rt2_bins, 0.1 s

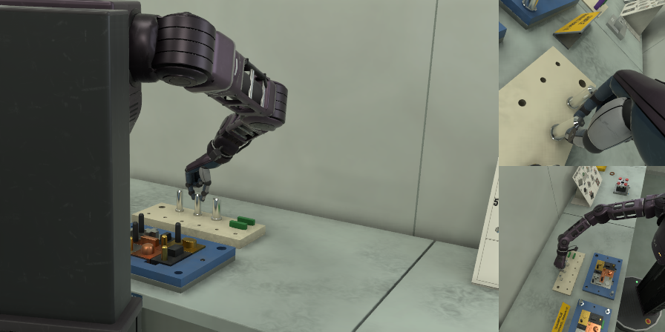R 592 -86 891, 0 0 -100, 39 92 0, 4, tips 13 26 104, 13 50 106, 6 36 59, -8 34 53, -18 33 48. Base. Camera -949 -392 1371, 96 11 -25, 13 -99 3

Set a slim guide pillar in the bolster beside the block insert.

0 128 128 130 128 128 128 255 128 128 128 128 128 128 128 128 127 128 128 127 128 128 128 128 128 128
